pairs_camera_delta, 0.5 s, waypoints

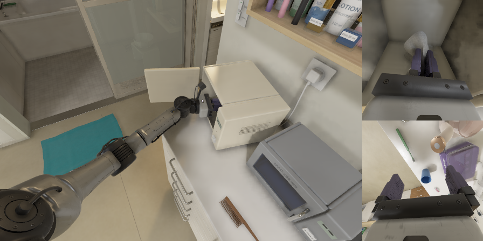R 485 471 73, 0 62 79, 97 -18 14, 94. L 176 -72 783, 99 -9 10, 13 78 -62, 11. Base. Head 49 52. Camera 644, 0 -62 -78

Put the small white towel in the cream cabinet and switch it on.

L: position x=+0 y=+0 z=+0 rotation rx=+0.0 ry=-0.1 rz=-0.1 grip=+34 | base forward=+0 left=+0 turn_left=+0.0
